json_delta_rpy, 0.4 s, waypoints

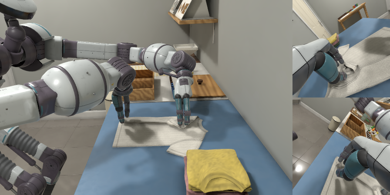R 628 -67 48, -2 4 -100, -16 99 4, 25, tips 21 36 153, 30 81 155, 6 81 154. L 865 -55 38, 3 -25 -97, -15 96 -25, 31, tips 21 -32 153, 30 -84 154, 6 -83 154. Base. Camera 911 -921 479, -19 91 -37, 98 19 -5

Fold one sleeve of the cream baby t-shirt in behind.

{"right": {"position": {"x": -0.2, "y": 0.3, "z": 31.0}, "rotation": {"roll": 2.6, "pitch": 0.3, "yaw": 0.1}, "thumb": {"thumb_x": -0.1, "thumb_y": -0.1, "thumb_z": 0.0}, "index": {"index_x": -0.1, "index_y": -0.5, "index_z": 0.0}, "middle": {"middle_x": 0.1, "middle_y": -0.3, "middle_z": -0.5}}, "left": {"position": {"x": -17.7, "y": -59.2, "z": -0.2}, "rotation": {"roll": 0.0, "pitch": -0.1, "yaw": 0.0}, "grip": 0.27, "index": {"index_x": 0.1, "index_y": -0.7, "index_z": 0.2}, "middle": {"middle_x": 0.0, "middle_y": -0.1, "middle_z": 0.0}}}
